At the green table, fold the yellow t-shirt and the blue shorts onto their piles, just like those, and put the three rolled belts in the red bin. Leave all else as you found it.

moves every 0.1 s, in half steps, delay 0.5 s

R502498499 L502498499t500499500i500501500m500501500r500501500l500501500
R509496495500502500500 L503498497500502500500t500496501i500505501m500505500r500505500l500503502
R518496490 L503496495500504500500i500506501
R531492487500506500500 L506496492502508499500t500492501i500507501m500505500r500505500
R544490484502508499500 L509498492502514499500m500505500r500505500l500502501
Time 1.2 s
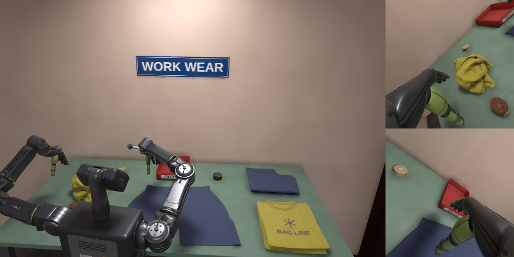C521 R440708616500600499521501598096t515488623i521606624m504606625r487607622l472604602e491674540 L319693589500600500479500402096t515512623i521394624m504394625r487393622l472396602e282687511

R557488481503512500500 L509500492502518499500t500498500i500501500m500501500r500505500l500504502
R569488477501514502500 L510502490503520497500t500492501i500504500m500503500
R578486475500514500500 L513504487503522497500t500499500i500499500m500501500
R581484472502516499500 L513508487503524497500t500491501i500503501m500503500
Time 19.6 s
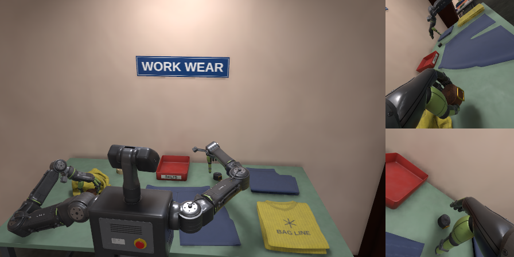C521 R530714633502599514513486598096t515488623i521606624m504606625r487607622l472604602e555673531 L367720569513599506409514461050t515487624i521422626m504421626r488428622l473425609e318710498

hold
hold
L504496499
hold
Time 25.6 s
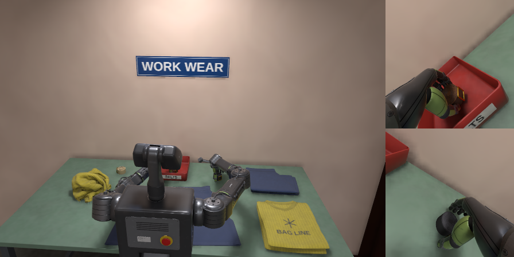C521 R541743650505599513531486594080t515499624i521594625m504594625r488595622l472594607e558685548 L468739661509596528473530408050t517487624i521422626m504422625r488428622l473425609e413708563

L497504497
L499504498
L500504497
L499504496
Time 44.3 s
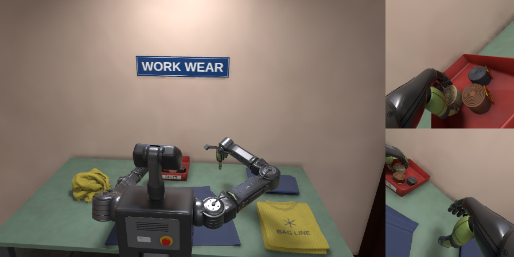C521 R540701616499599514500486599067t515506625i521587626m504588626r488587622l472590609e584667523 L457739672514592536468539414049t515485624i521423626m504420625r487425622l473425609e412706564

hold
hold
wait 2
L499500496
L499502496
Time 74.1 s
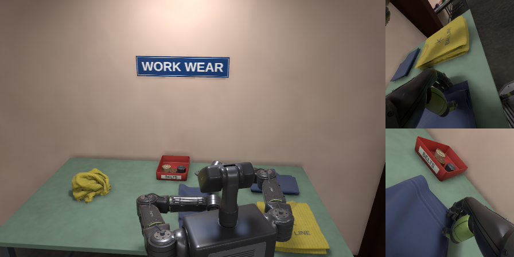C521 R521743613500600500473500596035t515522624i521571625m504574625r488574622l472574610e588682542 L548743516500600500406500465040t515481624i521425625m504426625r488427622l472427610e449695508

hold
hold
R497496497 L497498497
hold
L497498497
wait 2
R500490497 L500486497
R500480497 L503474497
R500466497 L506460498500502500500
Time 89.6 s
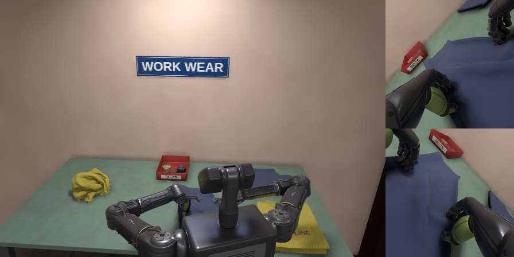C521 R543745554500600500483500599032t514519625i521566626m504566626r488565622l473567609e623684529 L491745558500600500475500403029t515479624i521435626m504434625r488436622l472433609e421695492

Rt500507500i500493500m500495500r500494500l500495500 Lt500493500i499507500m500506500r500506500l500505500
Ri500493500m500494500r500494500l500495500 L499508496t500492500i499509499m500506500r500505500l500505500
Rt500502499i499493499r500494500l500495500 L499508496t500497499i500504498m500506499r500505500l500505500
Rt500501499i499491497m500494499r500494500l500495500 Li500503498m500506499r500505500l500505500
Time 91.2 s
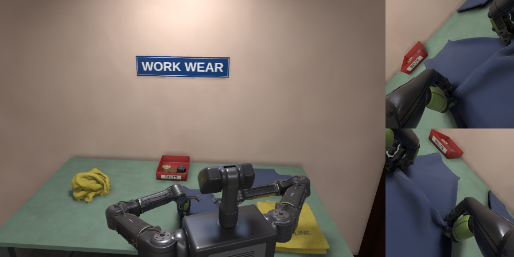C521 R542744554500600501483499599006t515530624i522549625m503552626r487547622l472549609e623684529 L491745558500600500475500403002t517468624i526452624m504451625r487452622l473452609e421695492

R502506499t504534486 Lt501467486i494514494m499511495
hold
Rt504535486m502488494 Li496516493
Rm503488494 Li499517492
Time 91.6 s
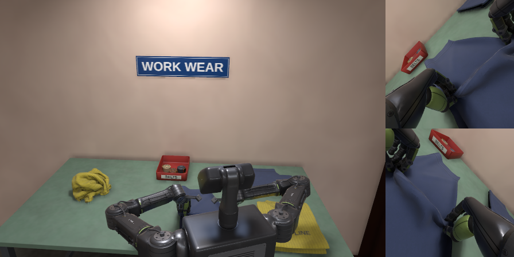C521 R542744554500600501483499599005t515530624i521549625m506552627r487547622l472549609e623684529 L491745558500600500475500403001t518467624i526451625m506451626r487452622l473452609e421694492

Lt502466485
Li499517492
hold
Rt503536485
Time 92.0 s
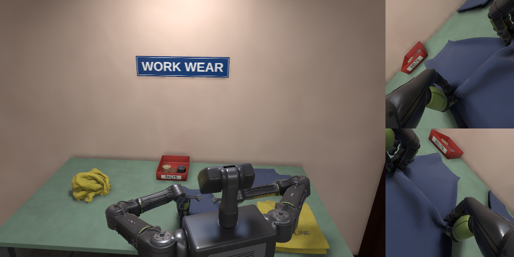C521 R542744554500600501483499599005t515530624i522548625m502550626r487547622l472549609e623684529 L491745558500600500475500403001t517467625i519451625m508452626r487453622l473452609e421694492

hold
R503502497 L499502496
R503496497 L499496496
R502488499 L500488497
R500478497 L500480497
R500472497 L500472497
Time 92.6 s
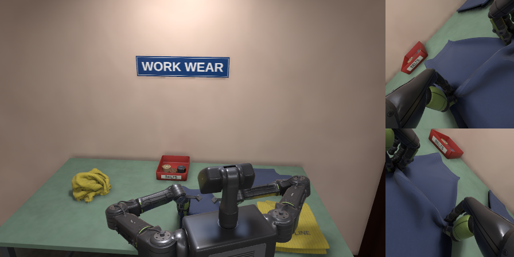C521 R543744554500600501483499599005t516530625i522549625m506551627r487547622l472549609e623683529 L491745558500600500475500403001t518468625i521451625m508452626r487453622l473452609e421694492

R500472497 L500470497
R500472497 L500470497
R500472497 L500472497
R499472498 L500474497
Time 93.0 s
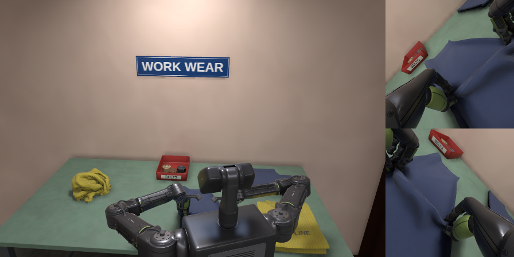C521 R543743554500600500484500599004t516531625i522549625m507551627r487547622l472549609e623683529 L491743558500600499475499403001t518467625i521451625m508452626r487453622l473452609e421694492

R499474498498500501500 L500472497
R499472498e499480498 L499472498
R500472497 L499474498
R499478498 L499478498
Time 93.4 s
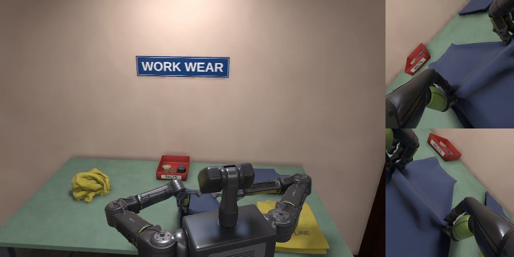C521 R543736554500600500484500599004t516531625i522549625m507551627r487547622l472549609e624680529 L491737558500600500475500403001t518467625i521451625m508452626r487453622l473452609e420691492

R499486498 L500484497
R499490498 L500490497
hold
hold
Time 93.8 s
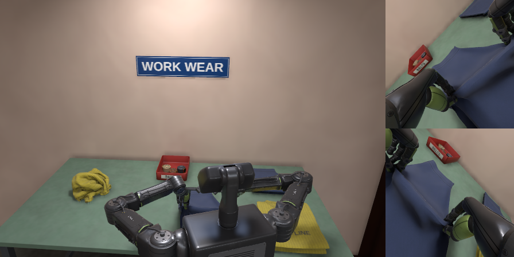C521 R543731554499600500484500599004t516531625i522549625m507551627r487547622l472549609e624676528 L491731558500600500475500403001t518467625i521451625m508452626r487453622l473452609e420688492

R500498497
hold
hold
R500492497 L499492498
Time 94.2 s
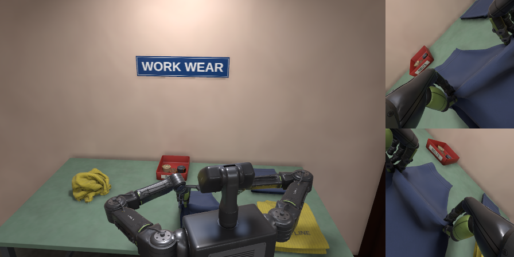C521 R543729554499600499484500599004t516531625i522549625m507551627r487547622l472549609e624676528 L491730558500600500475500403001t518467625i521451625m508452626r487453622l473452609e420687492

R500484497502500499500 L499484498
R499476498 L500474497503500500500
R499470498 L500470497
R499464498503498500500 L497464497504500499500e500478500
R500458497506498501500 L497458497
R500452497 L500450497504498499500
R502448499503500500500 L500448497504498499500
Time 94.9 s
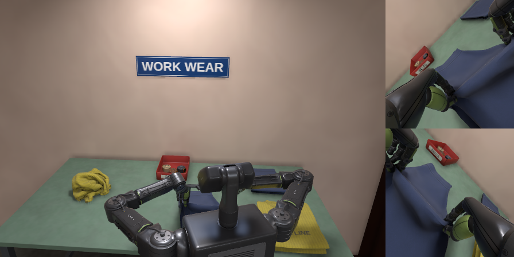C521 R543727554500600500484500599004t516531625i522549625m507551627r487547622l472549609e624675528 L491728558500600500475500403001t518467625i521451625m508452626r487453622l473452609e420686493

R500444500506498501500 L499442498504500499500
R500444500506498501500 L499444498504500499500
R498446501506500501500 L499444498504498499500
R498446501506500501500 L499448498504498499500
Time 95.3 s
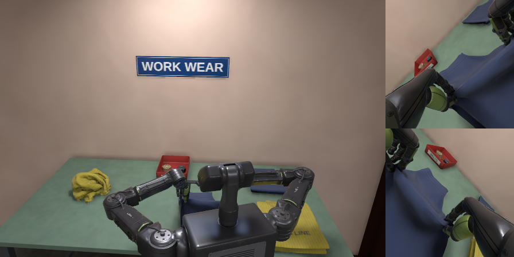C521 R543720554500600502483498598004t516531625i522549625m507551627r487547622l472549609e624671528 L491720558500600502475502403001t518467625i521451625m508452626r487453622l473452609e420681492

R500450500 L499448498504500499500
R498450501504498502500 L500450500504500499500
R498452501506498501500 L500452500506498498500e503472497
R500454503506498501500e501478492 L499454498506498498500
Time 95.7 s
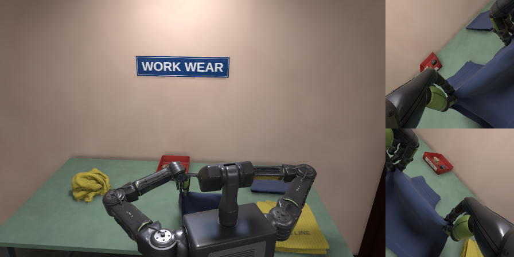C521 R543708555499600506482494598004t516531625i522549625m507551627r487547622l472549609e625666527 L491708558501600506476506403001t518467625i521451625m508452626r487453622l473452609e420676492

R498456501506498501500 L497456500504498499500
R500458503506498501500 L498458501506500501500
R498464504506498501500 L498464501507498499500
R498464507507496502500 L498464501509496498500
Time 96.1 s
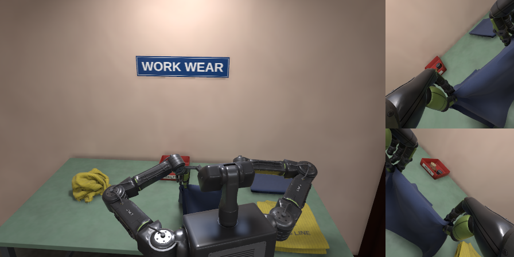C521 R543698556498600509481491598004t516531625i522549625m507551627r487547622l472549609e624663526 L491698559502600509477509403001t518467625i521451625m508452626r487453622l473452609e421671492

R496464508510494502500 L497462503510492500500
R498464510511492504500 L495464504510492500500
R497466515511492504500 L494466508512492498500
R494466521511492504500 L492466512513490500500
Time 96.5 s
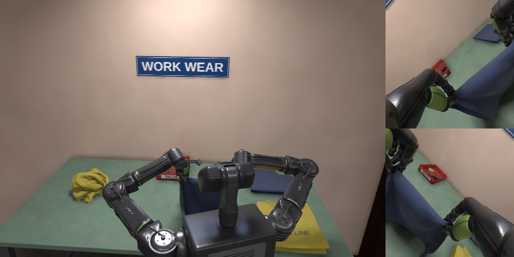C521 R543690557498599513480487597004t516531625i522550625m507551627r487547622l472549609e624660525 L491690560502599512478513403001t518467625i521451625m508452626r487453622l473452609e421668492

R492468528511492504500 L491466515513490500500
R490468529512492505500 L493468516512490498500
R488470533512492505500 L492470519512492498500
R488468536511492504500 L491470520513492500500
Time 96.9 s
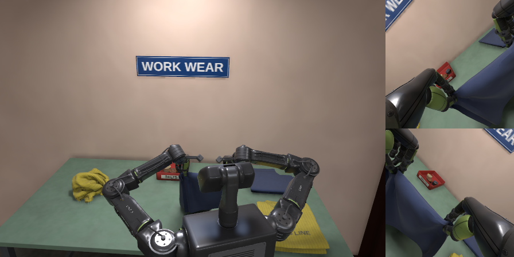C521 R542682560495598519476480595004t516531625i522550626m507551627r487547622l472549609e625658524 L490682561503598520483520403001t518467625i521451625m508452626r487453622l473452609e422664492

R488470539511492504500 L488472523513490500500
R486472543513492503500e497498503 L486472524513490500500
R484476544511492504500 L488474526513490500500
R484474547512492505500 L486474527512492498500
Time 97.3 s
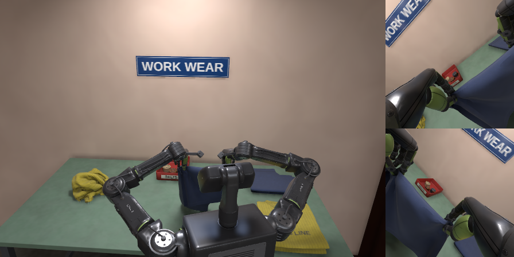C521 R540676566490596527471471591004t516532625i522550626m507551627r487547622l472549609e625659524 L488675566501596529491529405001t518467625i521451625m508452626r487453622l473452609e423662492

R485476548512492505500 L486478527512492498500
R484480547511492504500 L486480527512492498500
R484482544511492504500 L488482526510492500500e508492504
R486484537510494502500 L488484523510492500500
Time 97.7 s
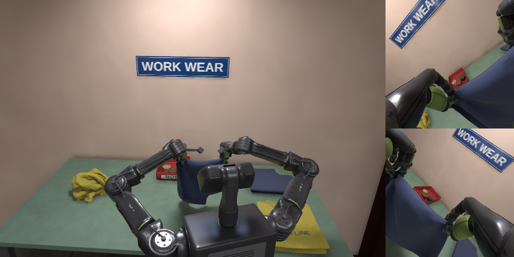C521 R537670576486593534467464587004t516532625i522550626m507551627r487547622l472549609e624659525 L486670572499593537497537407001t518467625i521451625m508452626r487453622l473452609e424661493

R490486532508496504500 L490486519510494500500
R490488526507496502500 L491490515507496499500
R491492520504496502500 L493492511506496501500
R493494514504496502500 L495492507
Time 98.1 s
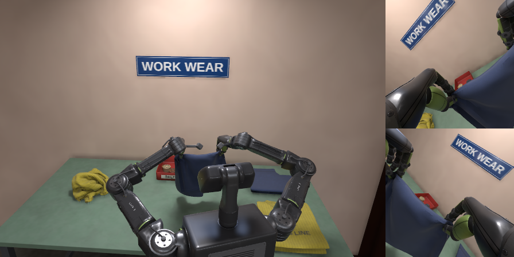C521 R534666587481590540463456582004t517532625i522550626m507551627r487547622l472549609e621660527 L483666579498590544503544410001t518467625i521451625m508451627r487453622l473452609e426660494

R497494505
L499496498502500499500
hold
hold
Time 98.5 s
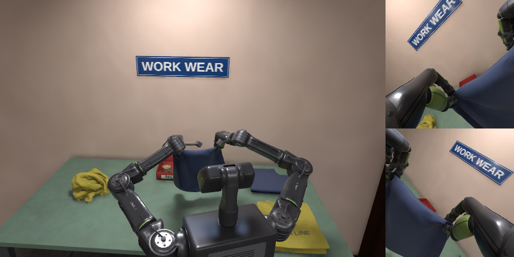C521 R532664594479588543461452579004t517532625i522551626m507551627r487547622l472549609e619661529 L481664583496587548506548413001t518467625i521451625m508451627r487453622l473452609e427660494

R500498497
hold
hold
hold
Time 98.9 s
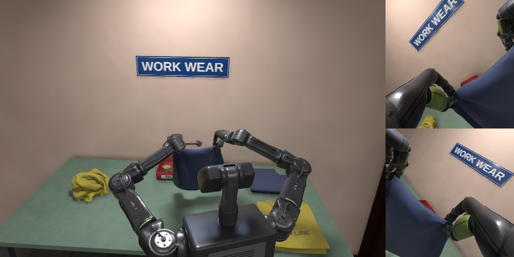C521 R531663597477587544460451577004t517532625i522551626m507551627r487547622l472549609e618661529 L481663585495587550507550414001t518467625i521451625m508451627r487453622l473452609e427660495

hold
hold
hold
hold
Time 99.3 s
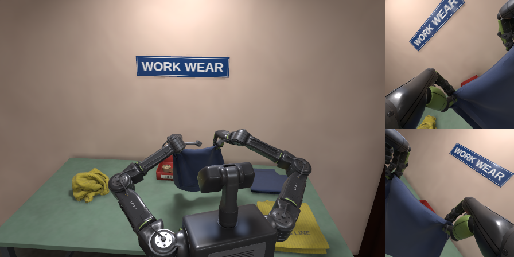C521 R531664597477587544460450577004t517532625i522551626m507551627r487547622l472549609e618661529 L481663585496587550507550414001t518467625i521451625m508451627r487453622l473452609e427660495

hold
hold
hold
hold
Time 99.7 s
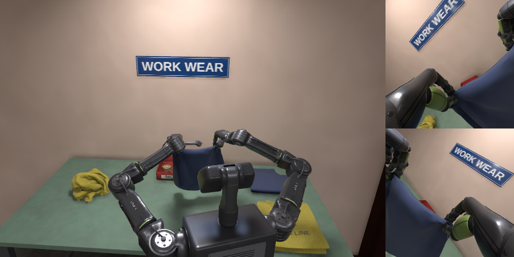C521 R531664597477587544460450577004t517532625i522551626m507551627r487547622l472549609e618661529 L481664585496587550507550414001t518467625i521451625m508451627r487453622l473452609e427660495

hold
hold
hold
hold
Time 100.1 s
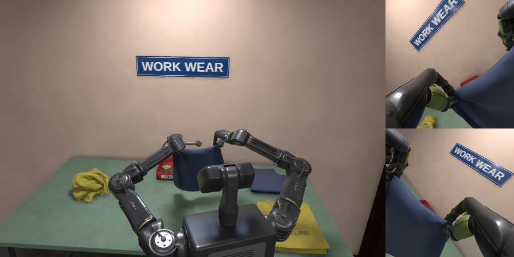C521 R531664597477587544460450577004t517532625i522551626m507551627r487547622l472549609e618661529 L481663585496587550507550414001t518467625i521451625m508451627r487453622l473452609e427660495

hold
hold
hold
hold
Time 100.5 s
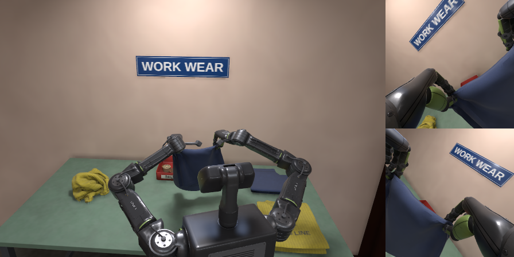C521 R531664597477587544460450577004t517532625i522551626m507551627r487547622l472549609e618661529 L481663585495587550507550414001t518467625i521451625m508451627r487453622l473452609e427660495

hold
hold
hold
hold
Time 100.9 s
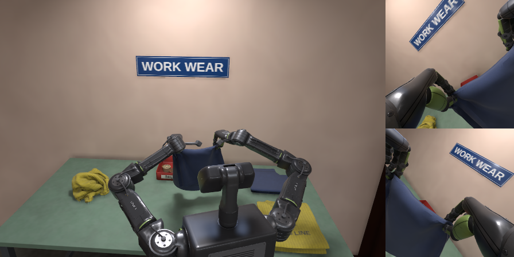C521 R531664597477587544460450577004t517532625i522551626m507551627r487547622l472549609e618661529 L481663585496587550507550414001t518467625i521451625m508451627r487453622l473452609e427660495

B501496497
B504487490
B507475481
B510464473
B512456467
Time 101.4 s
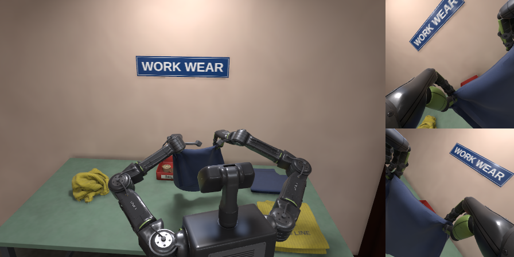C521 R531664597477587544460450577004t517532625i522551626m507551627r487547622l472549609e618661529 L481663585496587550507550414001t518467625i521451625m508451627r487453622l473452609e427660495

L510496500 B513449462
B514443457
B515440455
B515439455
